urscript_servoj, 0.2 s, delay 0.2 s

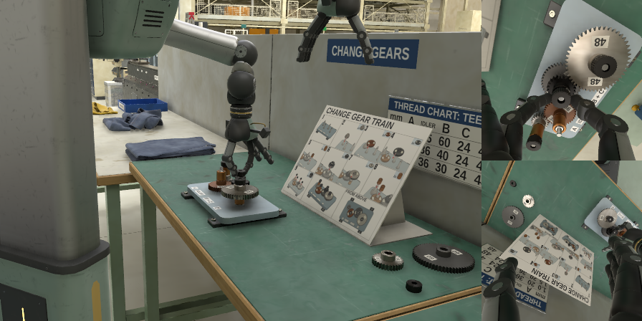R joints -5 122 11 129 -72 27 49, 376 -398 422, 0 0 -100, 0 100 0, 126, tips 0 -75 145, 23 74 147, 0 74 147, -23 74 147. L joints 72 -12 -101 66 -76 -14 148, 443 -136 107, 1 0 -100, -94 35 -1, 24, tips 0 21 145, 23 -102 130, 0 -21 146, -23 -101 130. Torso joints 937. Base. Camera -683 -658 450, 88 41 -25, 42 -91 2
servoj([-0.0867, 2.1375, 0.1939, 2.2601, -1.2485, 0.4799, 0.8498]) # right
rq_move(0) # right
set_thumb([0.000, -0.075, 0.145]) # right
set_index([0.023, 0.074, 0.147]) # right
set_middle([0.000, 0.074, 0.147]) # right
set_ring([-0.023, 0.074, 0.147]) # right
servoj([1.2509, -0.2127, -1.7708, 1.1469, -1.3216, -0.2439, 2.5784]) # left
rq_move(206) # left
set_thumb([0.000, 0.021, 0.145]) # left
set_index([0.023, -0.102, 0.130]) # left
set_middle([0.000, -0.021, 0.146]) # left
set_ring([-0.023, -0.101, 0.130]) # left
set_torso([0.937])
set_base([0.000, 0.000, 0.0000])

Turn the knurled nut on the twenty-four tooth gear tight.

servoj([-0.0838, 2.1359, 0.1926, 2.2624, -1.2495, 0.4791, 0.8504]) # right
servoj([1.2978, -0.2226, -1.8431, 1.1710, -1.2721, -0.1768, 2.2232]) # left
rq_move(241) # left
set_thumb([0.000, 0.002, 0.136]) # left
set_index([0.023, -0.091, 0.139]) # left
set_middle([0.000, 0.011, 0.131]) # left
set_ring([-0.023, -0.091, 0.139]) # left
set_base([0.000, 0.000, 0.0001])
